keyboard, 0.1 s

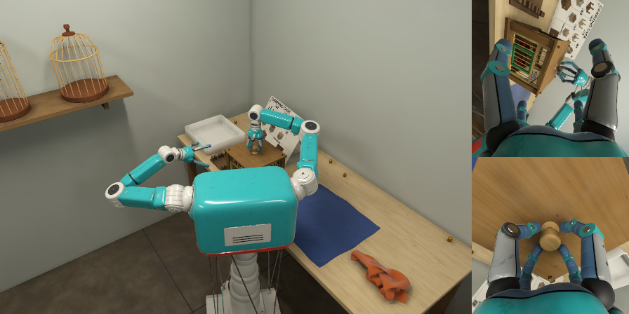R 80 1115 1611, -1 100 -2, -55 2 83, 41, tips 0 -27 123, 27 0 123, 0 27 123, -27 0 123. L -200 1087 1519, 73 41 55, -40 -40 82, 126, tips 0 73 123, 73 0 123, 0 -73 123, -73 0 123. Base. Camera 1353, -1 59 81, 100 2 0

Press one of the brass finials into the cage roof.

R> d9 r11 s1 e1 x2
